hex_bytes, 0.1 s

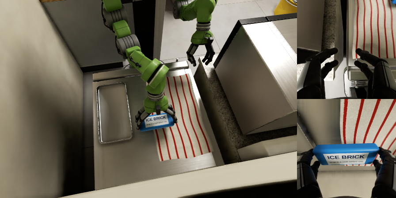R 37 675 228, 6 94 -32, 98 0 17, 126, tips 18 -81 141, 18 80 142, -18 79 143, -18 -80 142. L 255 644 525, 7 87 -49, -99 0 -15, 44, tips 18 30 146, 18 -30 147, -18 -30 147, -18 30 147. Base. Camera 743, 0 90 44, 100 0 0

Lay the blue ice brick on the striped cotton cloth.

8B58F27CB80B7E980E000800800800800800800800800800800800800800800800800800800A78800800800800800800800800800800800800800800800
